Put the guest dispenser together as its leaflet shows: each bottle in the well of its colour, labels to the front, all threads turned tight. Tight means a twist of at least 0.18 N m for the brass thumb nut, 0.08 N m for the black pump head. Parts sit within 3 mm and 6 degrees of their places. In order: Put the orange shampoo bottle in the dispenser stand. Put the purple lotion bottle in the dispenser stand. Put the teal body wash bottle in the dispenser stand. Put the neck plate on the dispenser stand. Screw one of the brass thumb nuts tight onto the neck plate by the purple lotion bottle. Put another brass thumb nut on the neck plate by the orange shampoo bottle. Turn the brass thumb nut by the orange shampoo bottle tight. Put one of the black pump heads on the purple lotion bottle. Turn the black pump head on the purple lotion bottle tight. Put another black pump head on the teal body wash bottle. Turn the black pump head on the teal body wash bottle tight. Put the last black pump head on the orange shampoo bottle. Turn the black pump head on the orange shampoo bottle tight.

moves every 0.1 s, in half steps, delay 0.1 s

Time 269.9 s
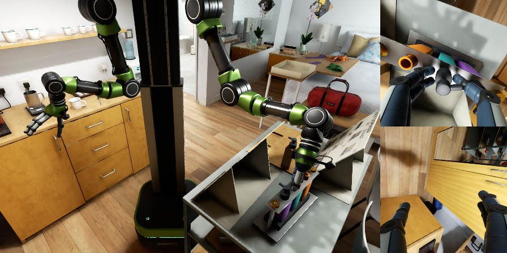C532 R336638457455577454472439426126t500425646i512574647m488574647e414611527 L591648393500600502467502406034t500526645i512475646m488475647e541599477

L497496496495370497500t500496501i500505500m500505500
L499494497495420497500
L498496499497494496500t500495500i500505500m500505500
L499498502499564497500t500496499i500502500
L499500502501618498500t500489496i500508497m500508497
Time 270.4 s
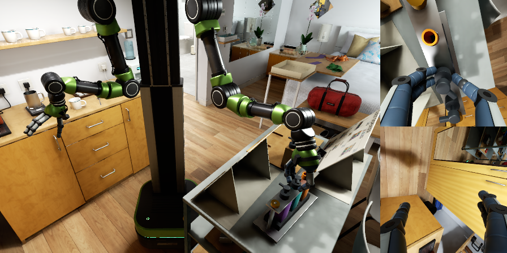C532 R336638457456577454472439426126t500425646i512574647m488574647e414611527 L590648393500600500526500404026t500523646i512479647m488480647e536602479

L499498502500646500500t500486495i500511497m500510497
L498498499497656501500
L498496499496660503500i500510497m500509497
L497496501498662504500t500494498i500505498m500504498
L497496501498662504500t500501500i500499500m500499500
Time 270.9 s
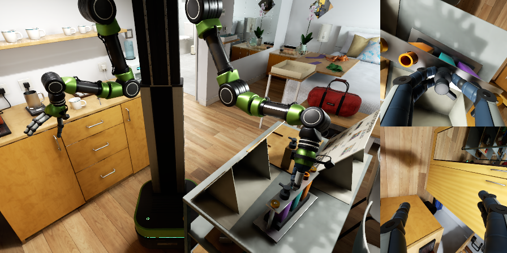C532 R336638457456577454472439426126t500425646i512574647m488574647e414611527 L590649393502600501435502424023t500521645i512480646m488481646e547594471

L496496503500632504500t500502500i500498500m500498500
L495494502500584504500t500503500i500497500m500497500
Lt500503500i500496500m500496500
Lt500503500
Lt500501500
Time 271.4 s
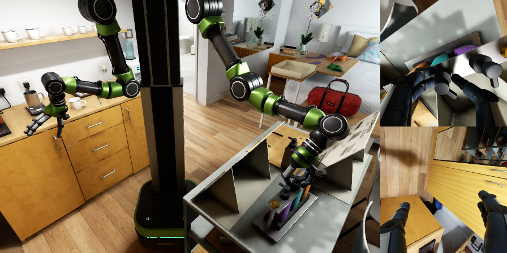C532 R336638457456577454472439426126t500425646i512574647m488574647e414611527 L590649393501600500402501482029t500524645i512477646m488478646e553585463

hold
L498498504t500501500m500498500
hold
L501498503i500499500
L501498503500474500500t500501500
L501498503500430500500
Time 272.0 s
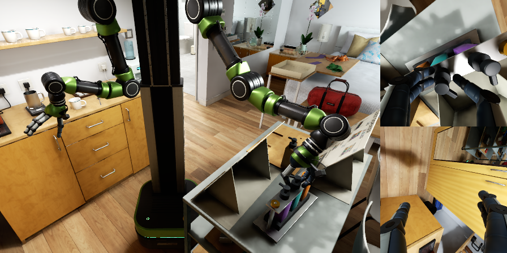C532 R336638457456577454472439426126t500425646i512574647m488574647e414611527 L590648393500600500401500484034t500526645i512474646m488475646e553585463

L499498502500390500500
L499496502500366500500
L497496501499358502500
L497496501497354501500i500501500
L496498500497382501500t500496500i500505500m500504500
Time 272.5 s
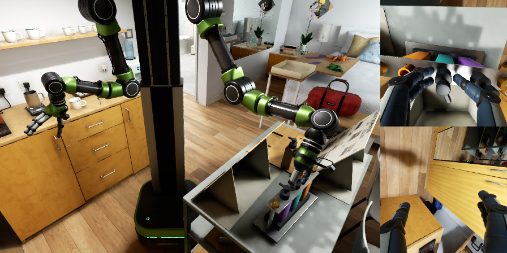C532 R336638457455577454472439426126t500425646i512574647m488574647e414611527 L591648393500600502440501420035t500527645i512474646m488474646e545596474

L496498500496426500500
Li500505500m500504500
L499498502498490499500t500496500i500505500m500504500
L499498502501514498500i500504500m500504500
L499498502501540498500t500501500i500501500m500504500
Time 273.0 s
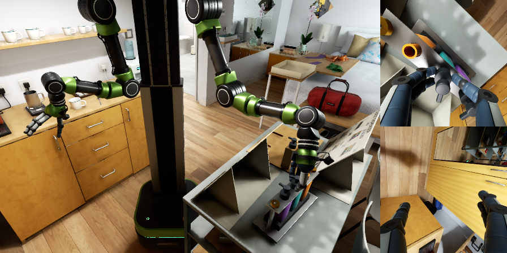C532 R336638457456577454472439426126t500425646i512574647m488574647e414611527 L591648393499600500478500402026t500522645i512480647m488479646e541599477

L499498502500562500500t500495498i500505498m500504499
L498498504499574502500t500484494i500513495m500511496
L499498502499576502500t500474488i500520492m500517493
L497496501499572502500t500473487i500521491m500519492
L497496501499556502500t500474488i500522491
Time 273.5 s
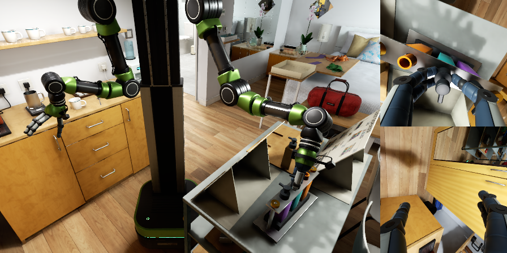C532 R336638457456577454472439426126t500425646i512574647m488574647e414611527 L591649393500600501440500420022t500520644i512481646m488481646e546595472

Lt500475489m500520492
hold
L496496503498506499500
hold
hold
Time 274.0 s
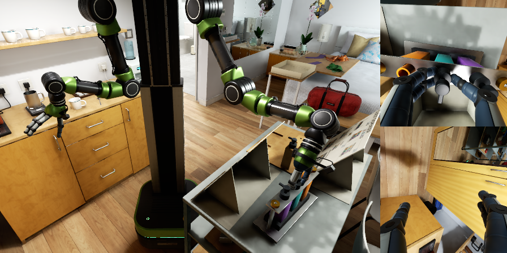C532 R336638457455577454472439426126t500425646i512574647m488574647e414611527 L591649393500600500426500433022t500520644i512481646m488481646e548593471

Lt500476490i500521492m500519493
L499496502500502500500t500488496i500510497m500509497
Lt500501500i500500501m500500501
L499496502500504500500t500501500i500498500m500498500
L499496502500502500500t500502500i500497500m500497500
L499498502499492502500t500503499i500497499m500496499
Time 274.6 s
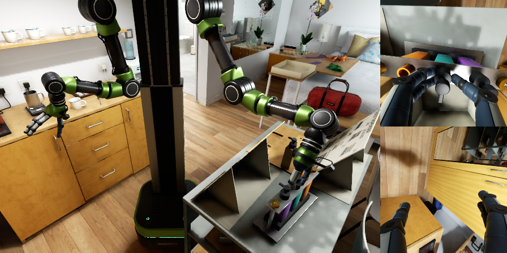C532 R336638457456577454472439426126t500425646i512574647m488574647e414611527 L591648393500600500425500433026t500522644i512479647m488479646e548593470

L499498502499482502500
L498498504498482499500
L498498504498488499500t500500501i500498500m500498500
Lt500501501i500497500
Lt500502502m500498501
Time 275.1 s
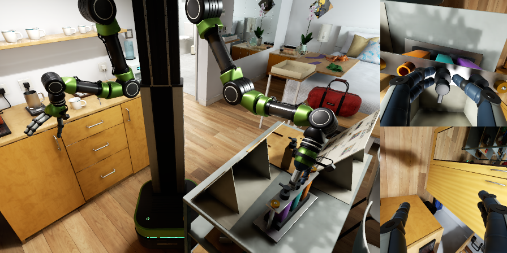C532 R336638457456577454472439426126t500425646i512574647m488574647e414611527 L591648393500600500431500428032t500525644i512476646m488475646e547594472

Lt500502501
hold
L499492502t500501500
L499470502
L498442504t500505500i500496500m500496500
L501424507500496500500t500513500i500487500m500487500
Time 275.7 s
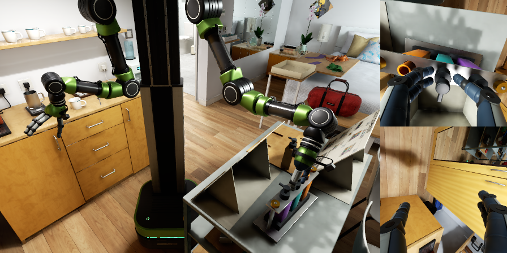C532 R336638457456577454472439426126t500425646i512574647m488574647e414611527 L591647393500600500431500427036t500527645i512474646m488474647e547594472

L506422519500492500500
L525434547502480501500m500491500
L544450580502466501500
L565468616502452501500
L579480642500442500500
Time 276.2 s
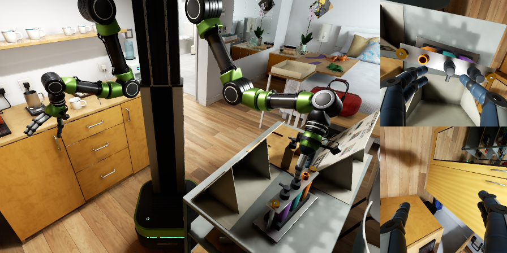C532 R336638457456577454472439426126t500425646i512574647m488574647e414611527 L595634401500600500441500419061t500540645i512461646m488461647e548597477

L584490658503438499500
L582496666504436500500
L568498665507436499500
L553500664507438499500
L531504655508442498500
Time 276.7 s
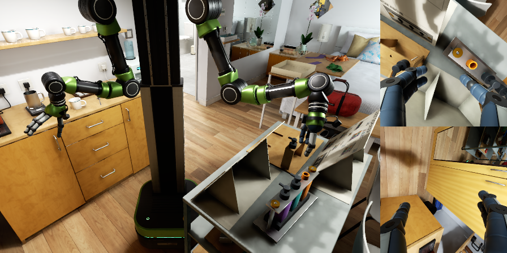C532 R336638457456577454472439426126t500425646i512574647m488574647e414611527 L611632431499600501479501402062t500540645i512461646m488461647e545604493

L513510643508446498500
L500524611508456498500
L495536577505468498500
L495532543
L498520521503492499500
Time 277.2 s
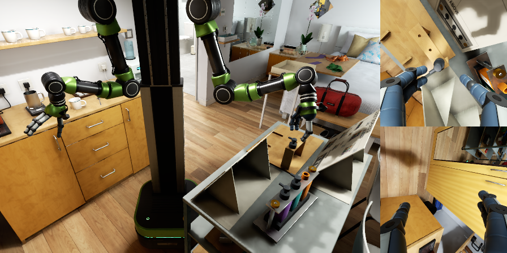C532 R336638457456577454472439426126t500425646i512574647m488574647e414611527 L614636455499600505511505401062t500540645i512461646m488461647e537608503

L498506508
hold
hold
hold
hold
L499516502500498500500
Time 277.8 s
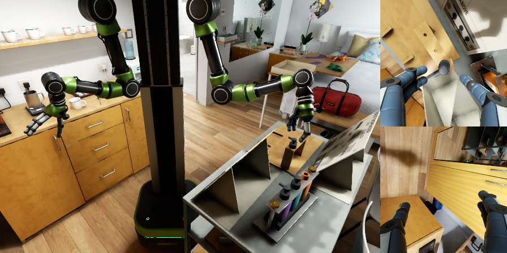C532 R336638457456577454472439426126t500425646i512574647m488574647e414611527 L613638456499600506513506401062t500540645i512461646m488461647e537608503

L499536502
L498554504
L498560504500498500500t500496500i500504500m500504500
L498560504t500488500i500512500m500512500
L498554504t500488500m500512500
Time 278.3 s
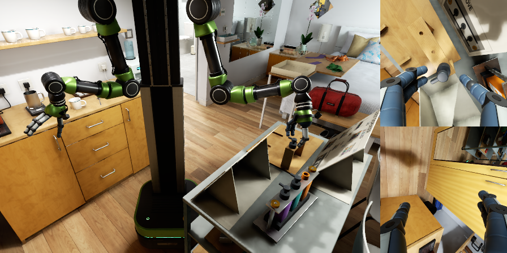C532 R336638457456577454472439426126t500425646i512574647m488574647e414611527 L614647456499600506515507401054t500536645i512465646m488465647e535609504

L498538504t500488500i500512500m500512500
Lt500488500i500511500m500512500
Lt500497499i500501500m500503499
Lt500489496i500508498m500510497
Lt500497500i500504500m500504500
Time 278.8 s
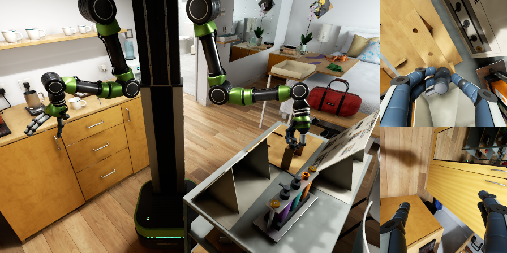C532 R336638457456577454472439426126t500425646i512574647m488574647e414611527 L614652456499600506515507401027t500522644i512477646m488478646e534609504

Lt500501501i500504501m500500501
Lt500496499i500503499m500504499
Lt500484493i500511496m500512495
Lt500479491i500514495m500516494
Lt500485494i500510496m500511496
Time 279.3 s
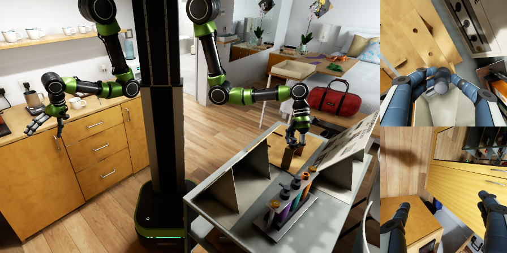C532 R336638457456577454472439426126t500425646i512574647m488574647e414611527 L614652457499600506515506401022t500519644i512480646m488480646e534609504

Lt500484494i500513496m500514495
hold
Lt500483494i500514496m500515495
Lt500482493i500514495
Li500515495m500516495
hold
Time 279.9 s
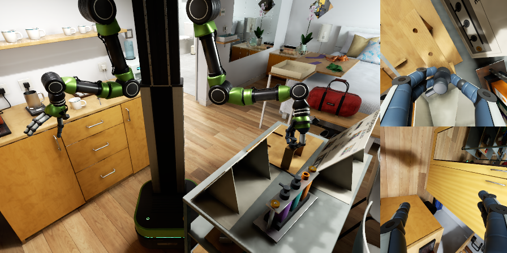C532 R336638457456577454472439426126t500425646i512574647m488574647e414611527 L614652456499600506515506401022t500519644i512480646m488480646e534609504

hold
L499470502
L499436502
L499390502
L497360501
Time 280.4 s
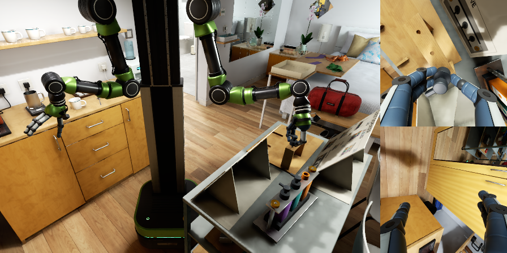C532 R336638457456577454472439426126t500425646i512574647m488574647e414611527 L614644456499600506515506401022t500519644i512480646m488480646e535609504

L497346501498498499500t500481492i500516494m500517493
L496352495497496501500t500480492i500517494m500518493
L493374483497496501500
L491396466496498500500
L487420443496500500500
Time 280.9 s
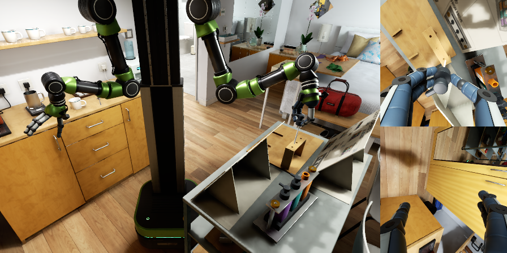C532 R336638457456577454472439426126t500425646i512574647m488574647e414611527 L613620455500600505516505401021t500519644i512480646m488481646e542606501

L483436421494504499500
L479452394494506499500
L476466371494510499500
L471482351497512501500
L470494339502512501500
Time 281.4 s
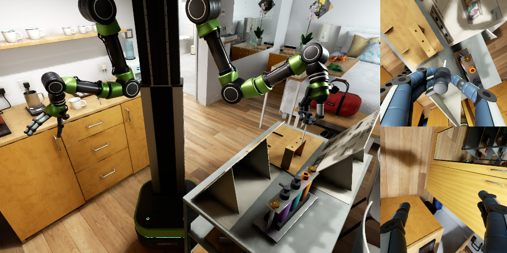C532 R336638457455577454472439426126t500425646i512574647m488574647e414611527 L610609433500600501512501401021t500519644i512480646m488481646e548601489

L470508344506510501500
L472520361506506501500
L477532395504502500500
L483540430503500499500
L490532463
